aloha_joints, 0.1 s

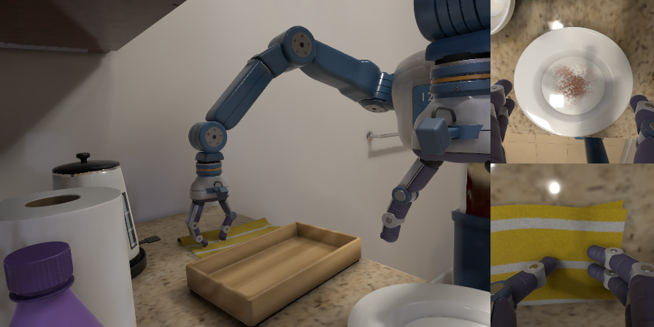R joints 117 10 70 -6 -44 0, 647 -303 27, 3 0 -100, 100 -8 3, 34, tips 0 -27 145, 12 24 147, -12 25 147. L joints 129 0 67 0 -61 90, 659 225 162, 0 0 -100, 0 -100 0, 126, tips 0 75 145, 12 -74 147, -12 -74 147. Torso joints 790. Camera 1006 357 302, -57 -81 -14, -81 58 -6
[2.249, 0.000, 1.163, 0.000, -1.071, 1.570, 1.00, 0.000, 0.075, 0.145, 0.012, -0.074, 0.147, -0.012, -0.074, 0.147, 2.045, 0.173, 1.227, -0.100, -0.763, -0.002, 0.27, 0.000, -0.027, 0.145, 0.012, 0.024, 0.147, -0.012, 0.025, 0.147, 0.790]

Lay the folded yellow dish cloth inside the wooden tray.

[2.248, 0.000, 1.160, 0.000, -1.072, 1.570, 1.00, 0.000, 0.075, 0.145, 0.012, -0.074, 0.147, -0.012, -0.074, 0.147, 2.046, 0.173, 1.228, -0.100, -0.762, -0.002, 0.30, 0.000, -0.029, 0.145, 0.012, 0.025, 0.147, -0.012, 0.026, 0.147, 0.790]
